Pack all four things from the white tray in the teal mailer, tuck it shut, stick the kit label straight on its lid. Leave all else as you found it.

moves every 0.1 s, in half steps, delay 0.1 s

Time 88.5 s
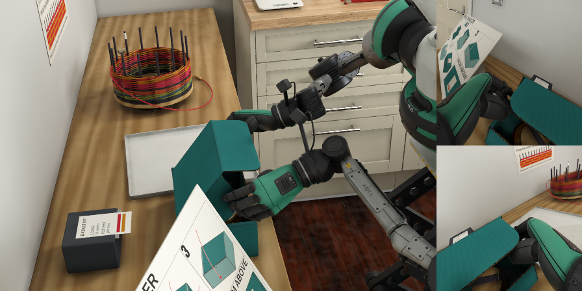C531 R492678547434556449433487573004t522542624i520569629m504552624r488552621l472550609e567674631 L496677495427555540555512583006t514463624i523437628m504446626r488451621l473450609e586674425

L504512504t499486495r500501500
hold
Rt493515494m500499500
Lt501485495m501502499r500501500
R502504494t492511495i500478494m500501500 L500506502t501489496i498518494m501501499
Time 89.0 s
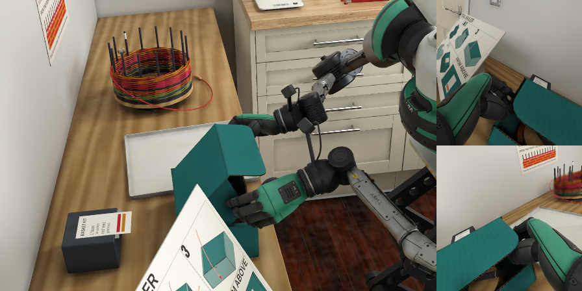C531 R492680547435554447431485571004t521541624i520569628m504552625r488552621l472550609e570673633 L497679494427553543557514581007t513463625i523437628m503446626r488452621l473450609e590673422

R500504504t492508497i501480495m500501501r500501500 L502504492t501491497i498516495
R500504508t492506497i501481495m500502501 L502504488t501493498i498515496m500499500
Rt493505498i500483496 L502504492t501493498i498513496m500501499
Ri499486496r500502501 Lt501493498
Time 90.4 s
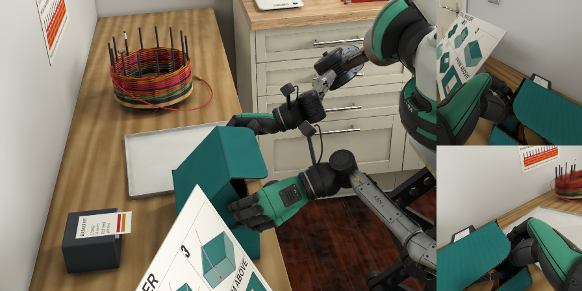C531 R492681549436555446429486569006t517538625i521564628m504554626r488555622l472550609e571672635 L497679492428554544559513579014t515469625i521436627m504444624r488450621l473447609e591671420

Lt500512499i500487497m500485500r500478501l499483500
Lt500515499i500483497m500485500r500477500l500482501
Li500484498m500486500r500486500l500487500
Rm500498499 Li500490499r500492500l500488499
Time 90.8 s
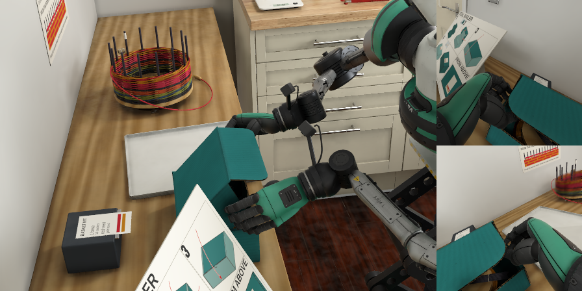C531 R493680548437555445429486569005t518538625i521562627m504554626r488555622l472550609e571672635 L497680492429554544559513579041t514481624i521422624m504429625r488427622l472429610e591671420

Li500501501r500497500l500493499
Li500506502
L504500498500500498500i500506502
L522502500500498492500i500504501
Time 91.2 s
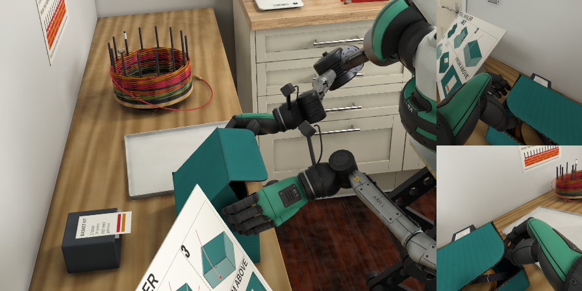C531 R493681548437555445429486569005t518538625i521561627m504554626r488555622l472550609e571672635 L497679492429554544559513579055t515487624i521416624m504420625r488419622l472417609e591671420

L540502498498498484500
L538500482498508476500t500499500e512462470
L522496460498518470500
L508488446494524470500
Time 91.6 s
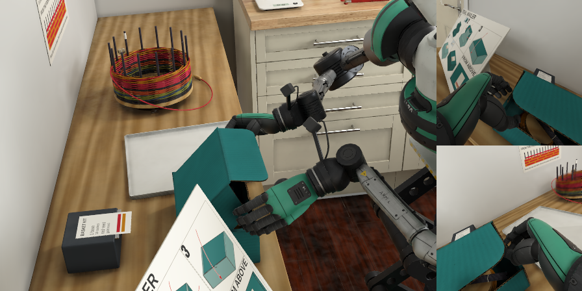C531 R493681548437555445428486568005t518538625i521561627m504553626r488555622l472550609e571672635 L503680491435561545561508579053t515487624i521420625m504419625r488419622l472417609e593669418

L504480448490528472500
L500462456486532474500
L496444464482534476500
L488416484480532478500
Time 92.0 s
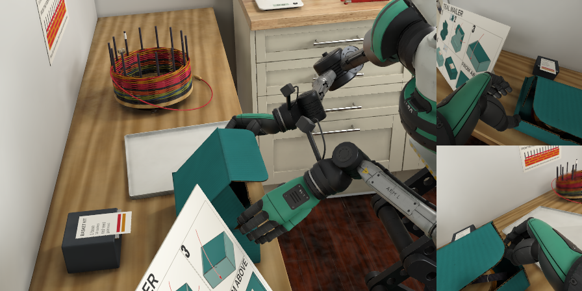C531 R493681548437555445428486568005t518538625i521561627m504553626r488555622l472550609e571672635 L505677482457575551575499566052t515487624i521420625m504419625r488419622l472417609e598653408

L484398508478530480500
L480394538476530480500e388498543
L474408560474532478500e364490565
L470440588472532480500e358484585
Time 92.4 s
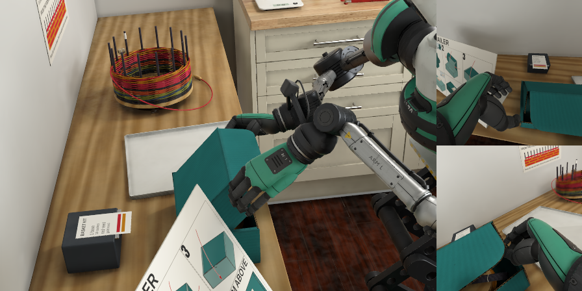C531 R493681548437555445429486569005t518538625i521561627m504553626r488555622l472550609e571672635 L504659482479586546587496549052t515487624i521420625m504419625r488419622l472417609e587649411

L466472606474530480500e370480597
L464494616474528482500
L462502614476526484500
L468516604480522486500
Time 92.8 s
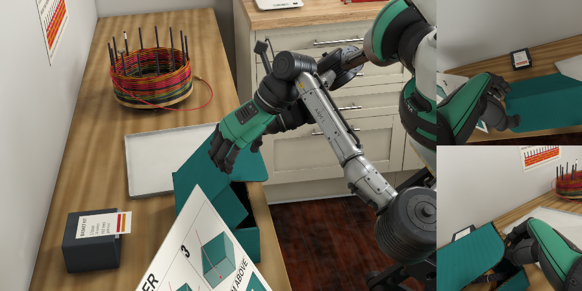C531 R493681548437555445429486569004t518538625i521561627m504553625r488555622l472550609e571672635 L498651501501595532595489530052t515487624i521420625m504419625r488419622l472417609e560645429

L474528588484518488500
L484542552490512494500
L492546520
L498534500
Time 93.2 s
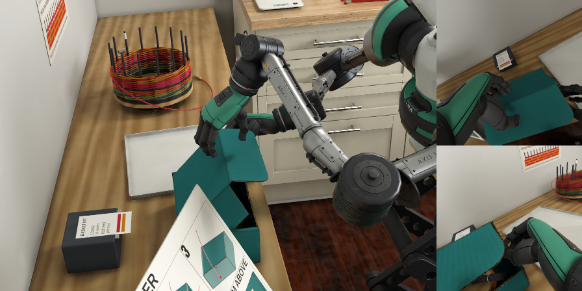C531 R493681548437555445429486569004t518538625i521561627m504553625r488555622l472550609e571672635 L493656518513597518597483519052t515487624i521420625m504419625r488419622l472417609e549642446

hold
hold
hold
Rt499502499i500497499 L500500494
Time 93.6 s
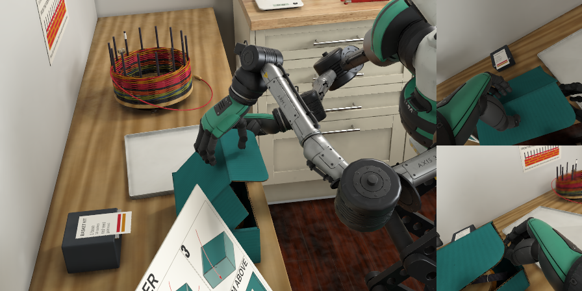C531 R493681548437555445428486568004t518538625i521561627m504553625r488555622l472550609e571672635 L493660518512597519597484519052t515487624i521420625m504419625r488419622l472417609e549644445

R504500500t500501500i500501500m500501500 L502500488
R520502504502496492500t500499500r500501500l500501500 L502500484500502498500
R536504510504490484500t500498500i500501500m500502500r500502500l500502500e512472530 L502500486
R532500526506484478500t500497500i500501500m500503500r500503500l500503500e516446548
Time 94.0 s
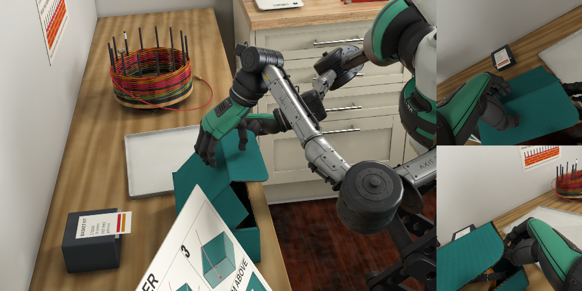C531 R494681548438556445428487568006t518537625i521563627m504553625r488555622l472550609e571672636 L493660517513597519597484518052t515487624i521420625m504419625r488419622l472417609e550644444

R516494542506478474500t500497500i500502500m500504500r500504500l500504500e522426560
R498488554508472472500t498493500i500506499m500510500r500508500l500513500 L500500500
R486484556510470474500t498493500i500504499m500510500r500508500
R472480554512466478500t498495499i500502499l500508500 Lm500501501
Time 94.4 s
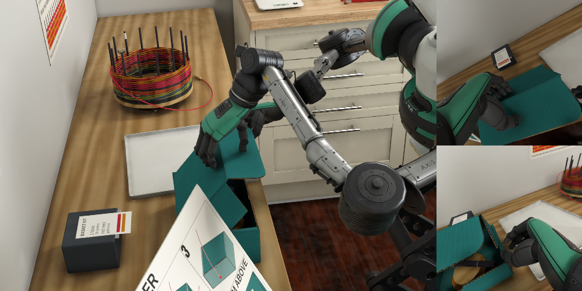C531 R499681555457568440418497557014t518533625i521565627m504559625r488560621l472557609e575659646 L493660516513597519597483518052t515487624i521420625m504419625r488419622l472417609e551645443

R462476546512462484500i500499499l500506500
R446476530516456492500
R432478512518452498500t499500500
R422482498520448502500
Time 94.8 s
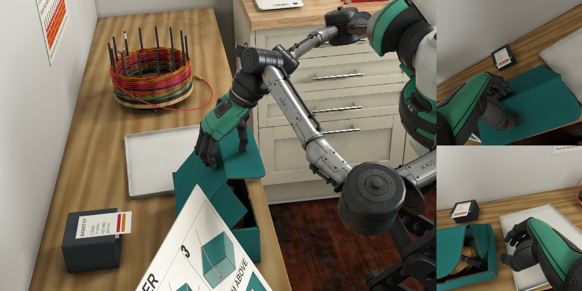C531 R492677564481577439406503534023t516528624i521566625m504566625r488566622l472567609e578647652 L493660516513597519597484518052t515487624i521420625m504419626r488419622l472417609e551644443

R420482494520448504500 Lm499501499
R420482492520448506500
R422482488520448506500
R426486482520448506500 Lm500501500
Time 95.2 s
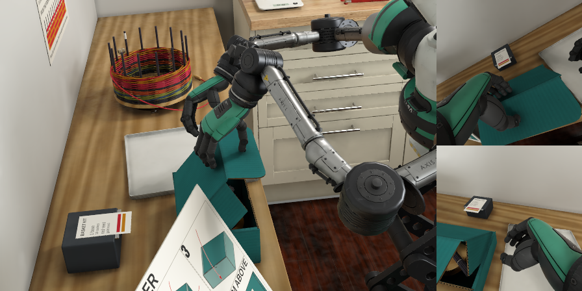C531 R477674564500585447400500499023t515528624i521566625m504566625r488566622l472568609e566650644 L493660516513597519597484518052t515487624i521420625m504419625r488419622l472417609e550644443

R430488474520448508500
R438494462520448510500 Lm500502500
R446498446520450512500
R462508424518452514500 Lm500502500
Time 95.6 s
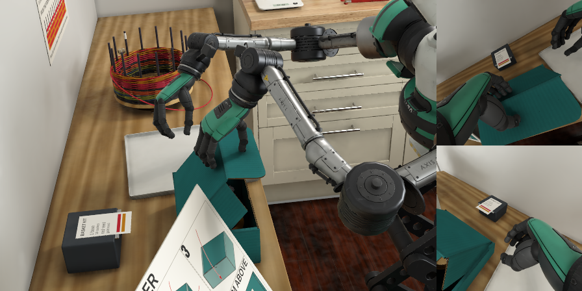C531 R463672559514591461407498463023t515528624i521566625m504566625r488566622l472568609e550650629 L493660516513597519597483518052t515487624i521420625m504419625r488419622l472417609e551644443

R476516406514452516500
R488524392512454518500e460492416
R494524388512458518500e466490416
R498526386510460520500e472490410 Le500494494
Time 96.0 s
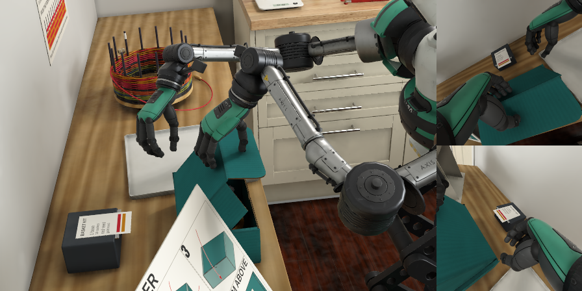C531 R458675542516596476425495434023t515528624i521566625m504566625r488566622l472568609e539648610 L493660516513597519597483518052t515487624i521420625m504420625r488419622l472417609e551644443

R498528386510460518500 Lm501502500
R498530392508460518500
R498538406508464514500
R498550440504478510500 Lm500501500
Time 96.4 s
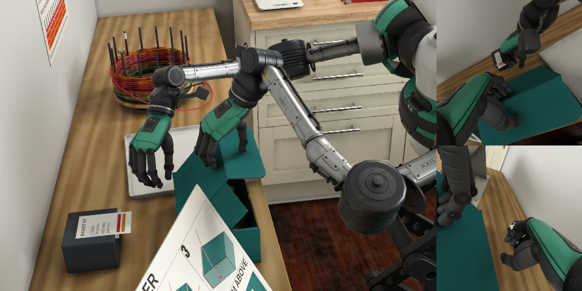C531 R457681520510599486447493415023t515528624i521566625m504566625r488566622l472568609e534646590 L493660515513597518597484518052t515487624i521420625m504420625r488419622l472417609e551643443

R500556472502490506500
R506552496
R512536502 Lm499500500
R510520502
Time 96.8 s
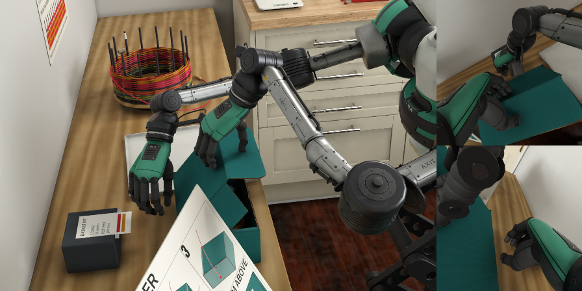C531 R457691512507599489457493410023t515528624i521566625m504566625r488566622l472568609e534648580 L493660515513597519597483518051t515487624i521420625m504420625r488419622l472417609e551643443

R504506502
hold
hold
hold
R506500500 L504508500498500516500
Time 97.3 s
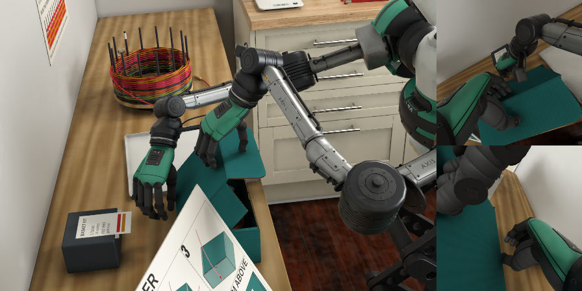C531 R458694512506599489457493410023t515528624i521566625m504566625r488566622l472568609e535650582 L493660516513597519597483518052t515487624i521420625m504420625r488419622l472417609e551644443

R510500502500502500500 L506514500494502530500
R510500502 L510518500494502538500
Rt501499500 L510520500494500540500
L508524502494500540500t500500501m500499500
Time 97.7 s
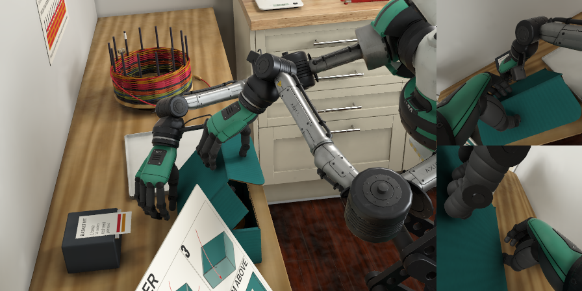C531 R459694512506599489456493410022t514529624i521566625m504566625r488566622l472568609e535651585 L493662515497599516598500517052t515487624i521420625m504420625r488419622l472417609e553646439

L504526502494502540500
L504530502494502540500
Rt502498500 L504532500494500540500t501499500
Rt502498501 L504536502494500540500
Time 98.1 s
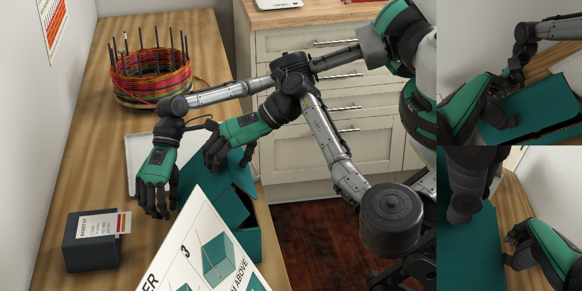C531 R459694512506599489456493410022t514529624i521566625m504566625r488566622l472568609e535651585 L493667515470595511595528517053t515487625i521420625m504419625r488419622l472417609e557650435

L504538502494500540500e518524488
L510542502494500538500e518524490
Rt503498500 L516544502494500534500
L520544502
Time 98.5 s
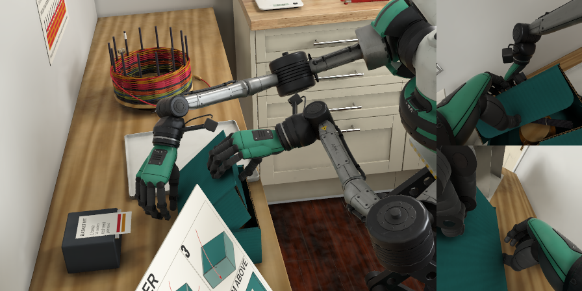C531 R459694512506599489456493410023t514528625i521566625m504566625r488566622l472568609e535651585 L493673516446584507584552515053t516487624i521420625m504419625r488419622l472417609e561655433

L520540502
L512526500500500498500m501501500r500501500
Lt500497500m501502500
Lt500495500i500502500m500501500r500501500l500504500
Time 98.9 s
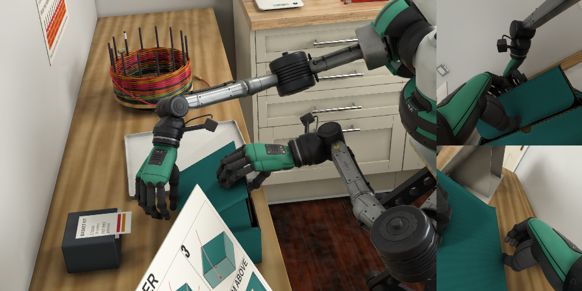C531 R459694512506599489456493410023t515528624i521566625m504566625r488566622l472568609e535651585 L497680516440579506579559514056t515489625i521419625m504418625r488418622l472417609e564659432

Rt503498501 L498504500t500491499i500504500m500502500l500505500
hold
L500504500502500492500
L504504500504500478500
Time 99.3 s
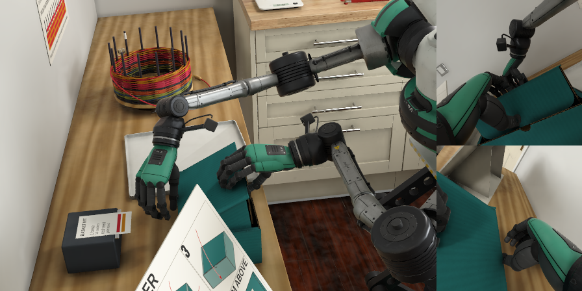C531 R459694512506599489456493410023t515528625i521566625m504566625r488566622l472568609e535651585 L497680516440580506580559514053t515487624i521420625m504418625r488418622l472422609e564659432

L508504502506500466500t500495500r500502500
L510504502506500462500t500494500i500505500m500503500r500501500l500502500e488486504
Rt503498500 L514506504506500464500t500496500i500504500
L518508504504500468500t500499500i500502500
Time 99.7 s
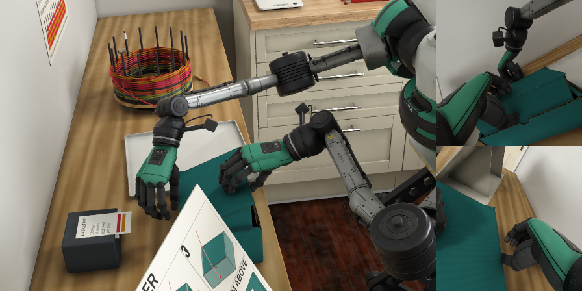C531 R460694512506599489456493410024t516527625i521566625m504566625r488566622l472568609e535651585 L499682516458590509590540516047t515482624i521422626m504418625r488419622l472423609e563658432

R500498500t501499500 L522516504504500474500t500501500m500503500
Rt498501500 L522524502t500505500i500496500m500502500l500494500
Rt497502500 L520532502
L514536500500500502500l500495500
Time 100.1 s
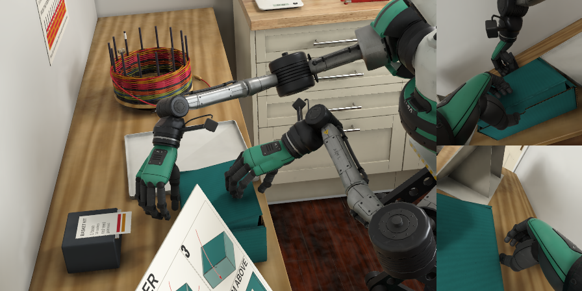C531 R460694512506599489456493410025t517526625i521566625m504566625r488566622l472568609e535651585 L504685517472595512595526516049t515484624i521422626m504418626r488419622l472421609e562658433

L508534500498500504500l500498500
L504532500m500503500
L502522500500500502500m500503500
Lm500504500
